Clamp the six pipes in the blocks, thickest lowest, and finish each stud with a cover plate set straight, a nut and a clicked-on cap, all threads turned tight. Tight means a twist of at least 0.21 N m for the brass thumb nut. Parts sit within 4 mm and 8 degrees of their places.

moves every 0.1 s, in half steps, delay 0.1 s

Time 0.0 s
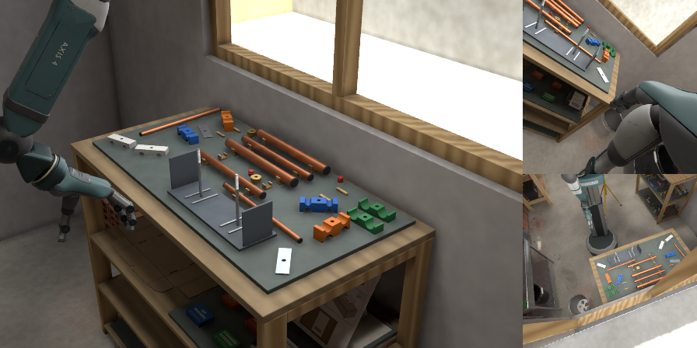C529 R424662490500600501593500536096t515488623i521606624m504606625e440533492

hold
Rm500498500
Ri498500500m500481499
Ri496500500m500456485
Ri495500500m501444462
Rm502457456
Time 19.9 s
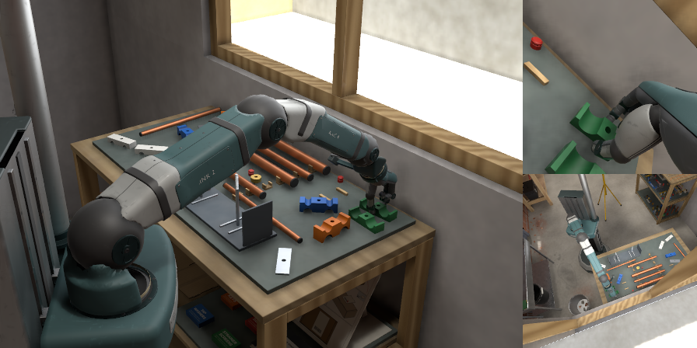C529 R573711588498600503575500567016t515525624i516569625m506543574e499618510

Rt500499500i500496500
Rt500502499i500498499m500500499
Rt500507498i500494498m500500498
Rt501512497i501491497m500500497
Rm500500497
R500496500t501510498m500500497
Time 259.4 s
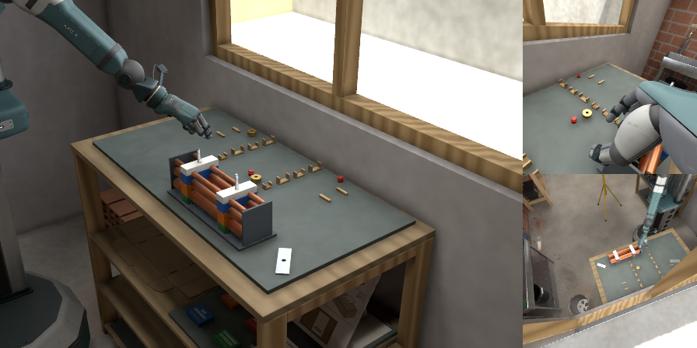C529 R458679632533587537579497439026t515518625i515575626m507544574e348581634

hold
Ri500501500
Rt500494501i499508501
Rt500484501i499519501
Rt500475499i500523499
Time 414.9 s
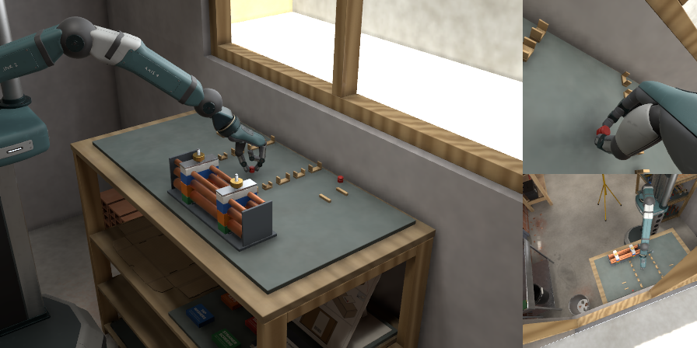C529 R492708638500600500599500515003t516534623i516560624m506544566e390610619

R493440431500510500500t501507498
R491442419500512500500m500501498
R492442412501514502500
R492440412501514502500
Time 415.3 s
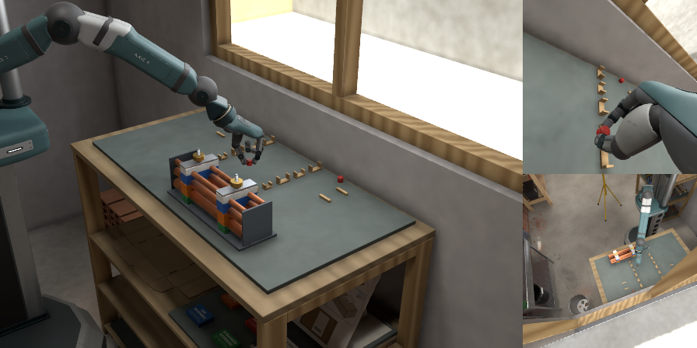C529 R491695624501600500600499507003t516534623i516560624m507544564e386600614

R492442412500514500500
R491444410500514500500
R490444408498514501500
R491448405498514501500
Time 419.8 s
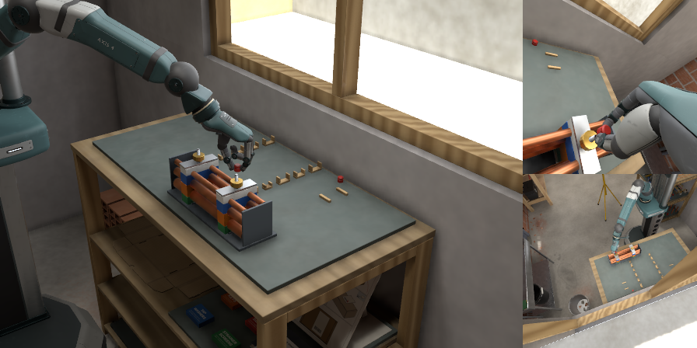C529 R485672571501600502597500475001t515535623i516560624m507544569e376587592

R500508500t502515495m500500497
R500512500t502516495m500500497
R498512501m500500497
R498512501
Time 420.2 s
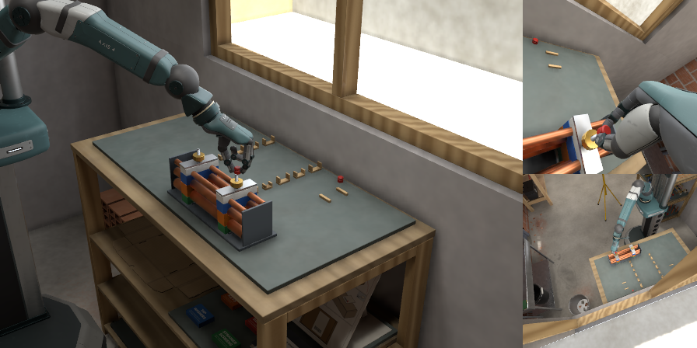C529 R485674571501600502597500475001t515535623i516560624m507543565e376588592

R500510500
R500512500m500501499
R500516500
R500518500
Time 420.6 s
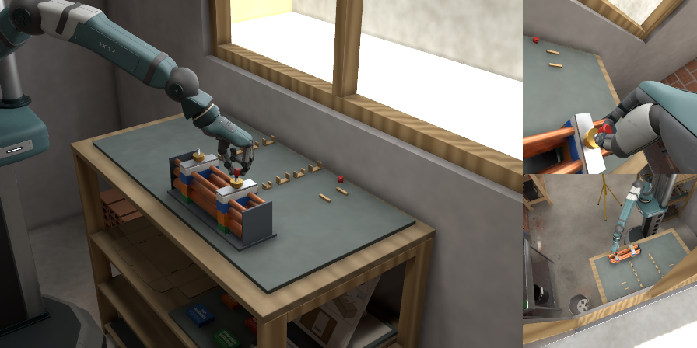C529 R485676571501600502597499475001t516536623i516560624m507544563e377588592

R497512499
R500512500t501516494i502490496
R502514499i502489496
hold
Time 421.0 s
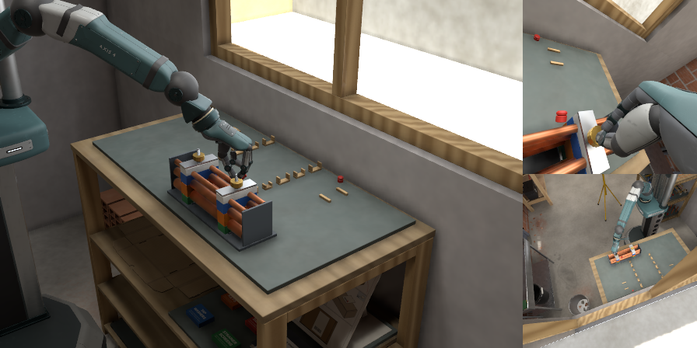C529 R485678571501600502597499475000t516538623i517555623m507545563e377589592

hold
hold
R501510497
R501512497
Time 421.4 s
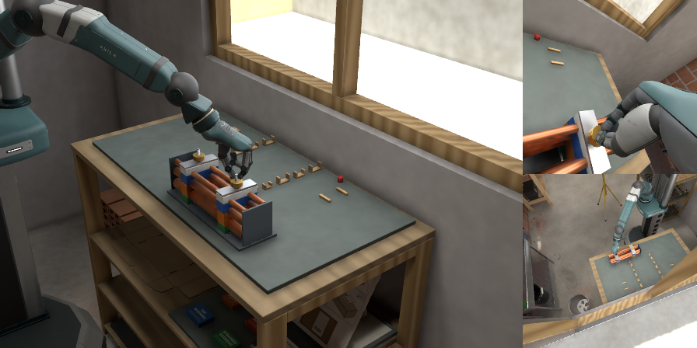C529 R485678571501600502597499475000t516538623i517554623m507545563e377589592

R501516497
R501518497
R501520497
R501524497
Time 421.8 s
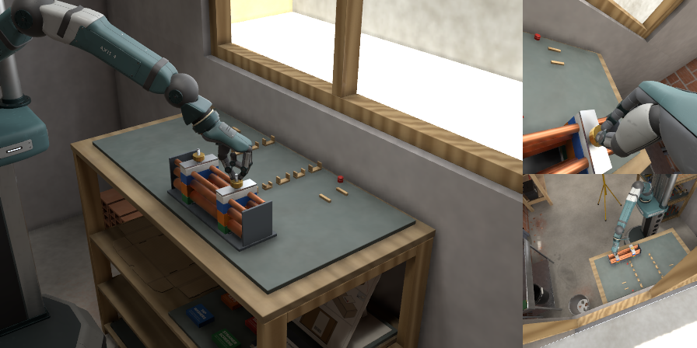C529 R485679571501600502597499475000t516538623i517554623m507545563e378590592

R501526497
hold
hold
hold
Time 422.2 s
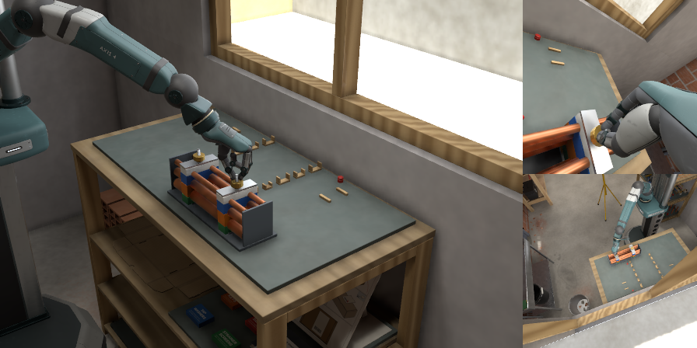C529 R485679571502600502597499475000t515539622i517555623m507545563e378590592

R500526496
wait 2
R492512481501502502500t501507498i501494498
R481498465499504503500t500499500i500499500
R451492454496502502500t499497500i500502500
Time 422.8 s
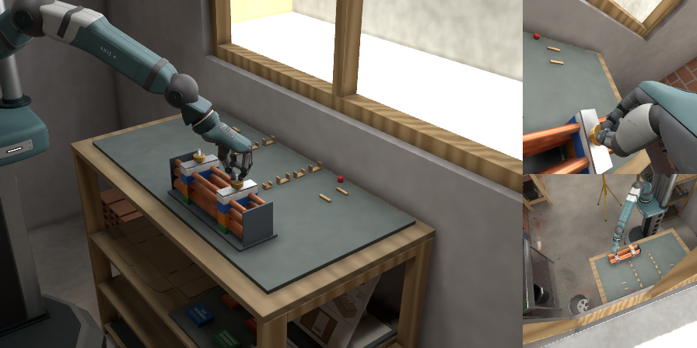C529 R485679570501600502597499474000t517539622i517556624m507545563e377590592

R419488454494500501500t499495500i500503500
R407488465492498502500t499491501i499507501m500500502
R407496470490496503500t500491501i499508501m500497504
R406500468490496503500t500493501i498507501m500499507
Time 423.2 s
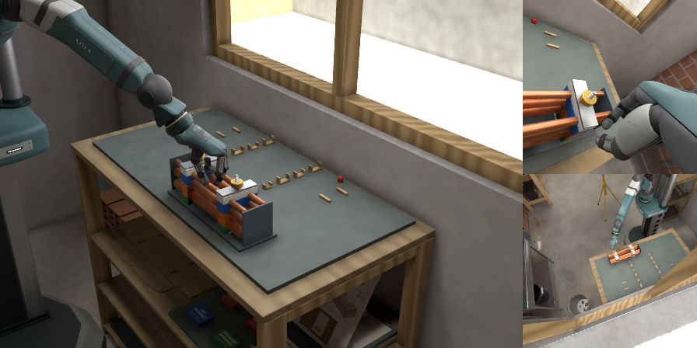C529 R468677561500600497597499474004t515533623i517560624m507544564e369580589

R404498467491498505500t500495501i499505501m500500504
R403498470491498505500t500497501i499503501m500500503
R408500471491498505500m499500502
R425500474493498504500i500501500
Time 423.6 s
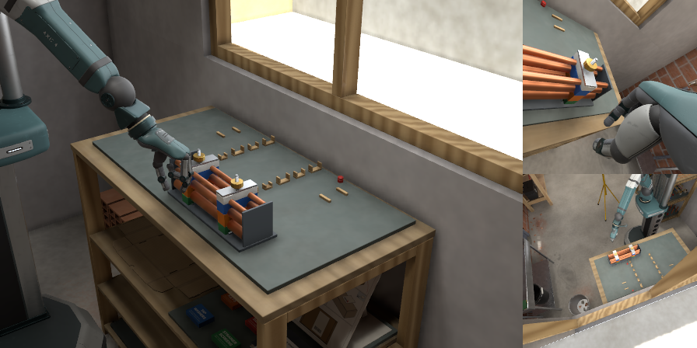C529 R448677555498599490597499476012t515527624i515567625m507543569e357571589

R447500480495500503500m500500502
R473500487m500500502
R490500494m500500502
Rm500500502
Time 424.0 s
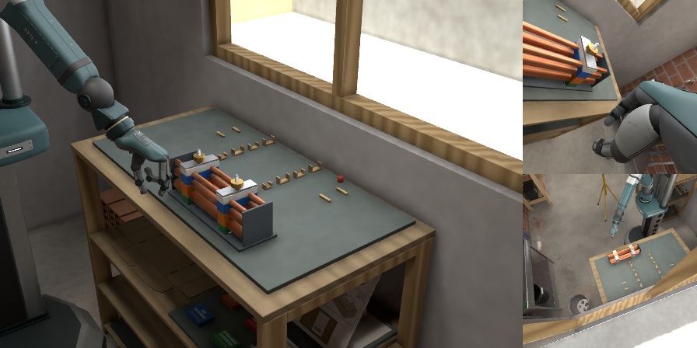C529 R439677552497599486597499476013t515527624i515567625m506543572e350567590

hold
Rm500501502
hold
B501500500
B505500500
B511500500
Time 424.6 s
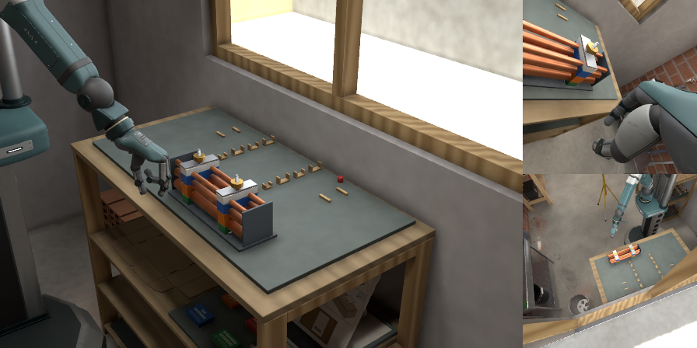C529 R439677552497599486597500476014t515527624i515567625m506543574e350567589

B518500501
B524500501
B529500502
B534500502
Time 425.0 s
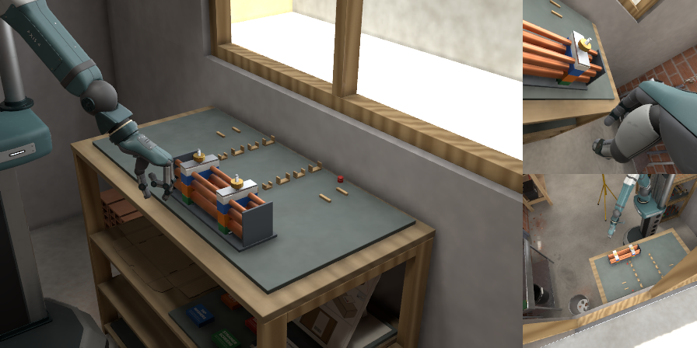C529 R443677546497599486597500476014t515527624i515567625m506543574e354567584

B540500502
B545500502
B550500502
B554500502
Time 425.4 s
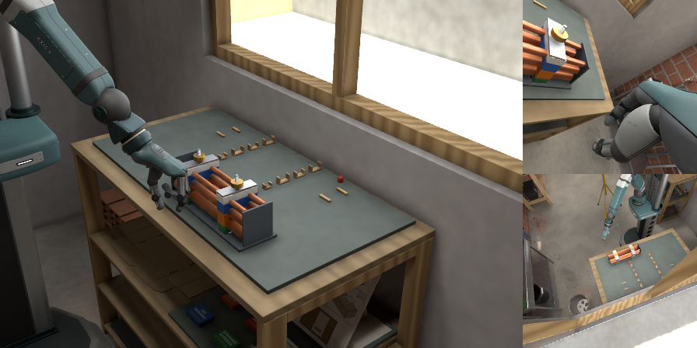C529 R452677533497599486597500477014t515527624i515567625m506543574e364567570

B559500502
B562500502
B565500502
B568500503
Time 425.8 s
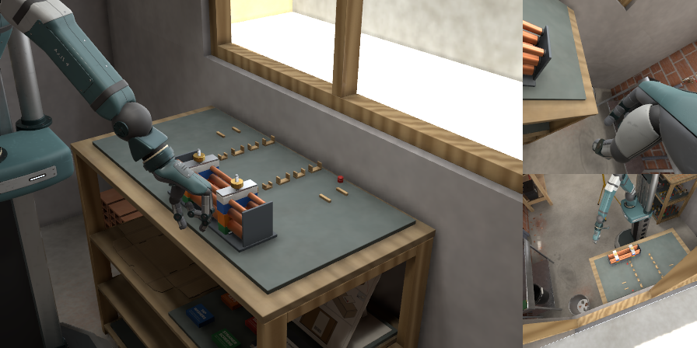C529 R467677514497599486597500477014t515527624i515567625m506543574e378567551

B571500503
B573500503
B574500502
B575500503
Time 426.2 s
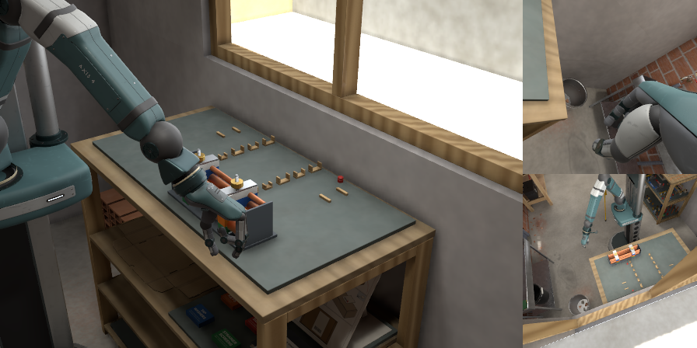C529 R484677490497599486597500478014t515527624i515567625m506543574e395567527

B576501503
B576501503
B575500501
B574500500
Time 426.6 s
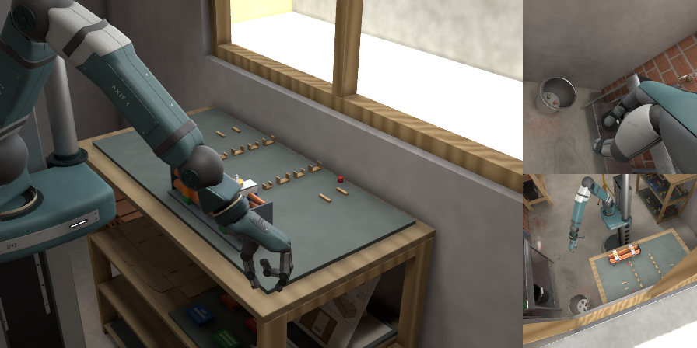C529 R504677466497599486598500479014t515527624i515567625m506543574e414567501

B573500502
B572500503
B569500502
B566500502
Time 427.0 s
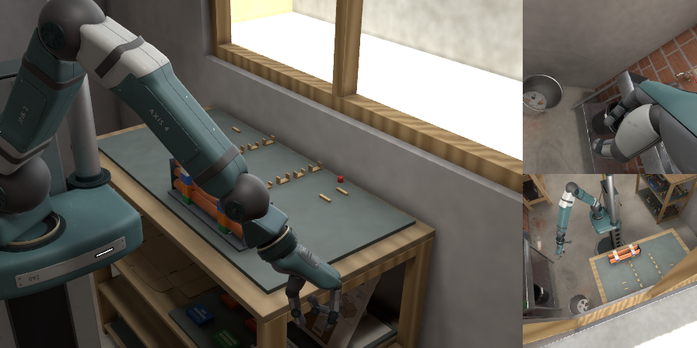C529 R522677441497599486598500479014t515527624i515567625m506543574e433567476

B563500502
B560500502
B555500502
B550500502
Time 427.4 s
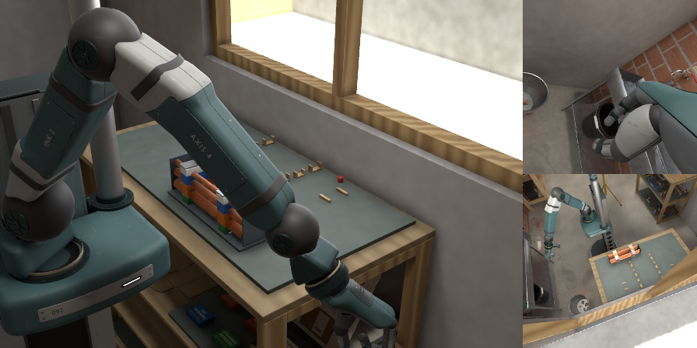C529 R539677420497599486598500480014t515527624i515567625m506543574e449567455

B546500502
B541500502
B536500501
B531500501
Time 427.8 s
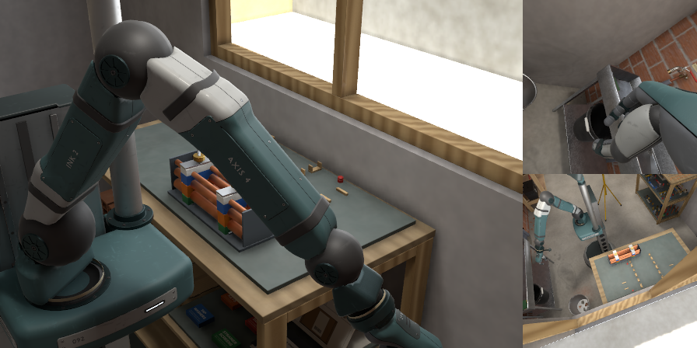C529 R551677405497599487598500480014t515527624i515567625m506543574e461567439

B525500501
B519500501
B513500500
B507500499
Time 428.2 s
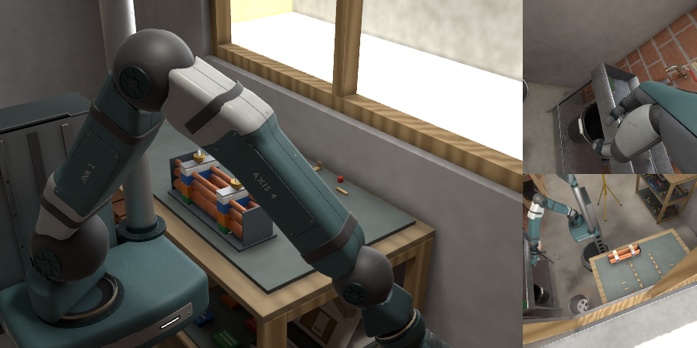C529 R558677397497599487598500480014t515527624i515567625m506543574e468567430

B502500501
B500500505
B500500513
B500500520
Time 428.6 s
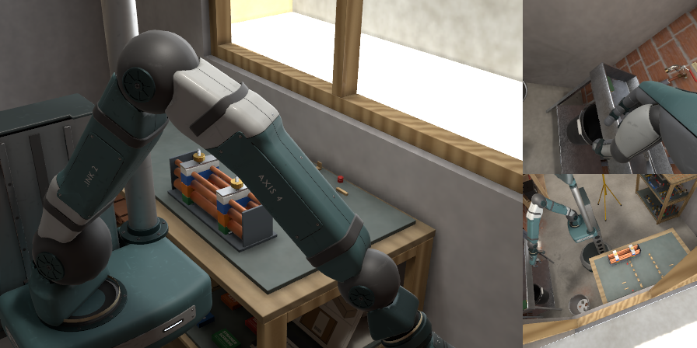C529 R559677396498599486598500481014t515527624i515567625m506543574e469567429

R501500502 B500500528
B500500535
B500500541
B500500547
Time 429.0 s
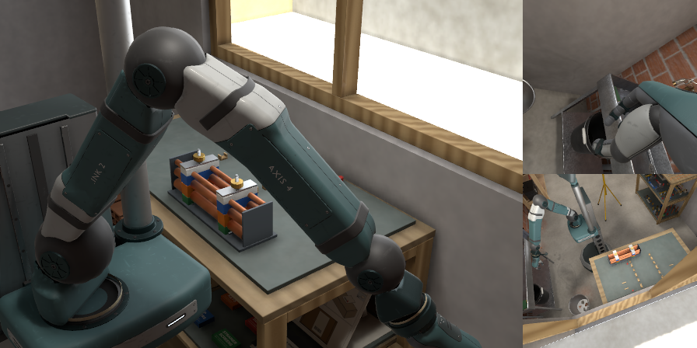C529 R564677407499599486599500489014t515527624i515567625m506543574e471567433

B500500553
R501500502500498500500 B500500559
B500500564
B500500568
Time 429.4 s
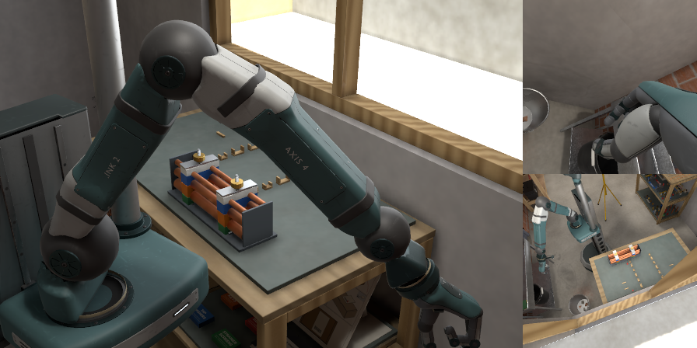C529 R570677430501599486600500504014t515527624i515567625m506543574e474567442

R498500501500500500500 B500500573
B500500577
B500500580
B500500582
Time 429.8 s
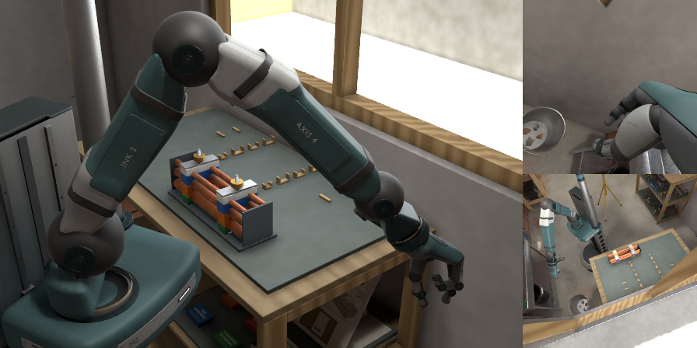C529 R572677463504599486597500526014t515527624i515567625m506543574e476567454

B500500584
B500500585
B500500587
B500500588
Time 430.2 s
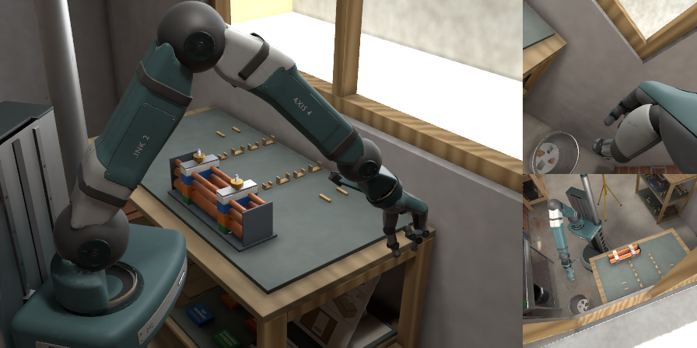C529 R566677500507599488587500548014t515527624i515567625m506543574e475567468

B500500587
B500500586
B500500584
B500500582
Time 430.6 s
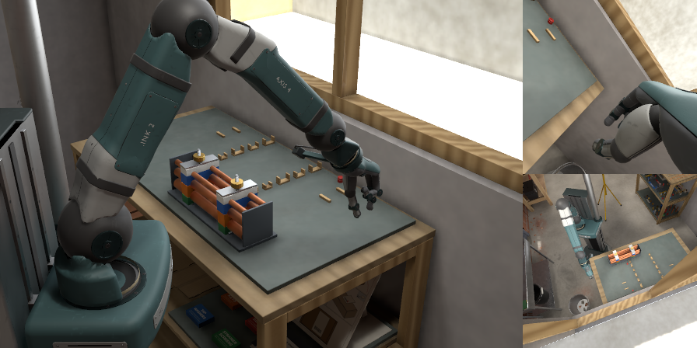C529 R550677536510599490572500569014t515527624i515567625m506543574e471567481

B500500579
B500500576
B500500572
B500500568
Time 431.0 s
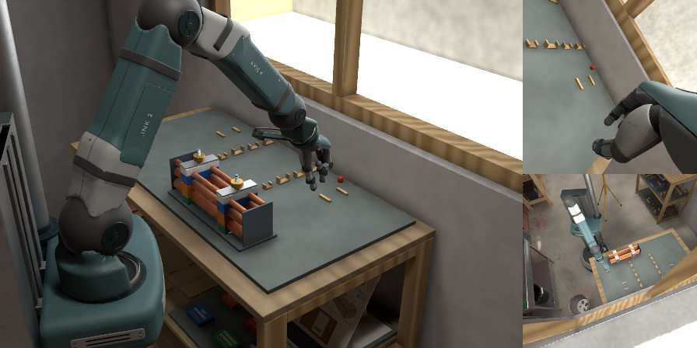C529 R528677564512599492554500584014t515527624i515567625m506543574e464567493

B501500564
B501500558
R502500499 B500500552
B499500546
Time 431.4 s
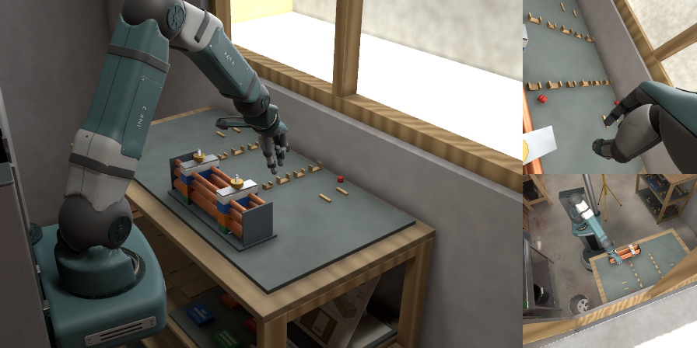C529 R506677583513599495537500593014t515527624i515567625m506543574e456567501

B500500540
B500500533
R503500501 B500500527
B500500520
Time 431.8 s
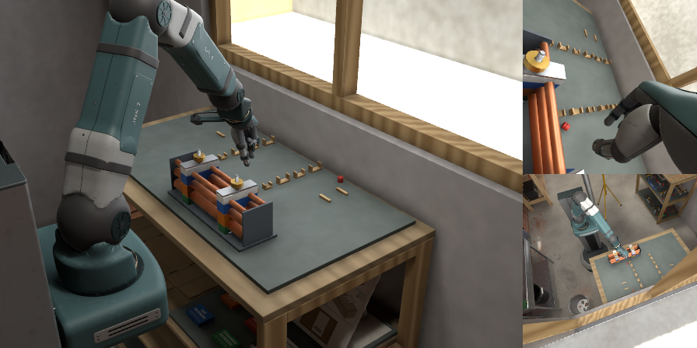C529 R490677592514599496526500597014t515527624i515567625m506543574e451567505

B500500513
R502500499 B501500505
B508500501
B519500499
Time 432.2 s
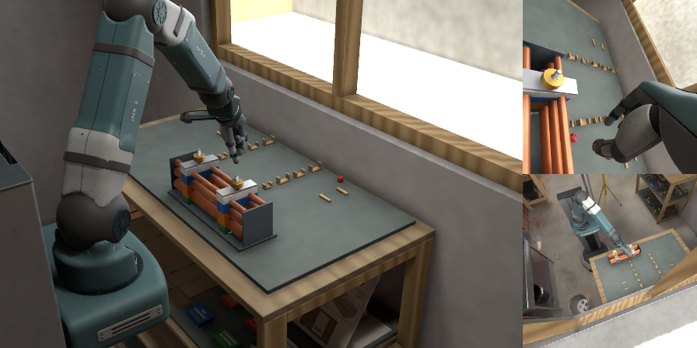C529 R485677595514599497522500598014t515527624i515567625m506543574e449567506

B527500499
B523500500
hold
hold
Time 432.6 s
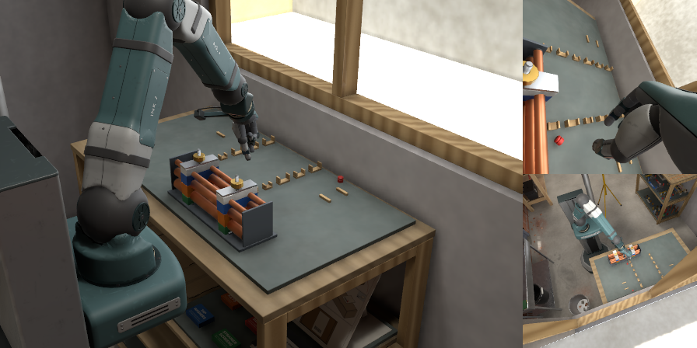C529 R493677600514599497522500598014t515527624i515567625m506543574e456567511

hold
hold
hold
hold
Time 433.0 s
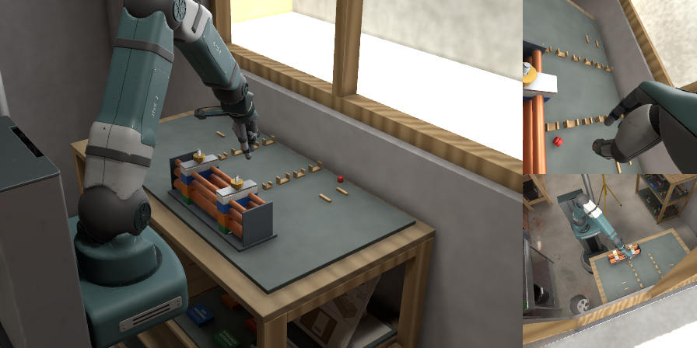C529 R492677600514599497522500598014t515527624i515567625m506543574e456567511

R497516499t501501500i500498500
R498538501499498498500t501503499i500497499
R497562504499496498500t501500500i499500500
R497576504501496497500t500505499i500495499m500500499
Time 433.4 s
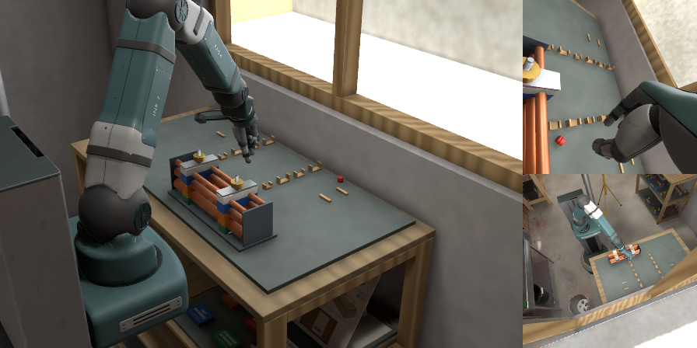C529 R492680600514599497521500598012t515528624i515566625m506543574e457568513

R496580502501494497500t500510498i501490498m500500497
R496578502500494496500t501515496i502485496
R496562502t500496501i500504501m500500501
R496542502499498498500i499509502
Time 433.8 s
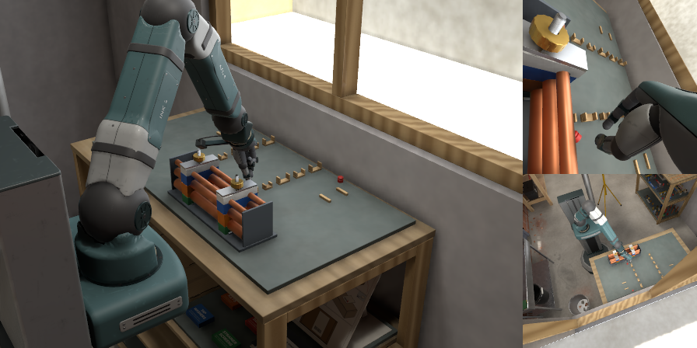C529 R492697601517599497517500598000t516537622i516557623m506544572e460575523

R498520501
R497508499
hold
hold
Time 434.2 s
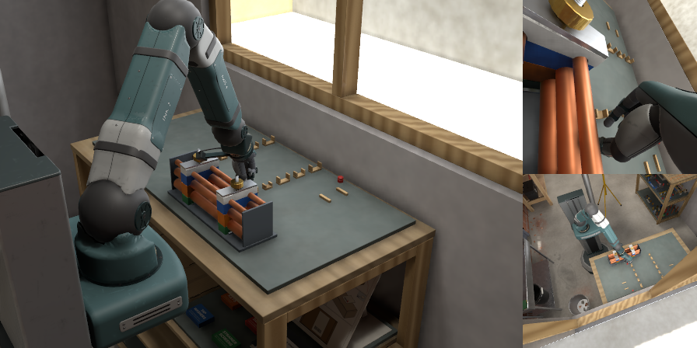C529 R491703601517598497516500599011t515528624i515565625m506544574e462579526

hold
R500498500500500500500
hold
R498498501
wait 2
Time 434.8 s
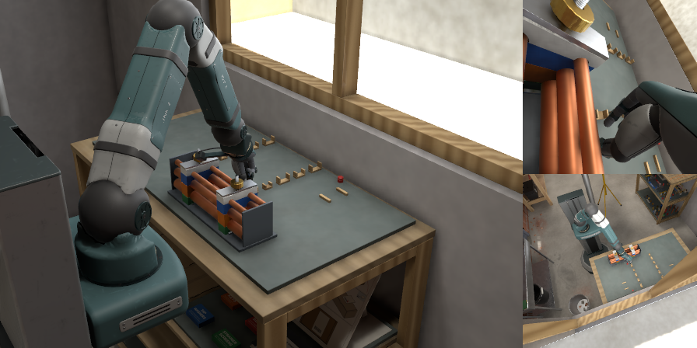C529 R491702601517599497516500599012t515528624i515566625m506544574e461579526

hold
R502520499
R504540500
R504546500
R502538499
